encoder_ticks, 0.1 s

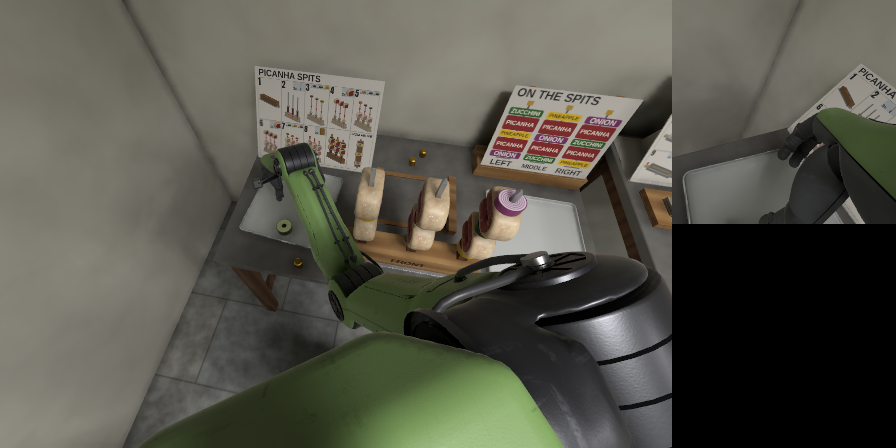R joints 23 -8 82 -66 0, 618 -65 198, 3 14 -99, 100 5 4, 60, tips 15 9 124, 24 84 125, 6 85 125, -10 40 66. Torso joints 816. Base. Camera 111 -27 834, 46 -20 -87, -40 -92 0
2307,1954,2983,1297,2050,60,15,9,124,24,84,125,6,85,125,-10,40,66,816,0,0,2048

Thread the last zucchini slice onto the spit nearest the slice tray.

2302,1960,2848,1415,1986,61,15,9,124,24,84,125,6,85,125,-10,40,66,816,0,0,2048
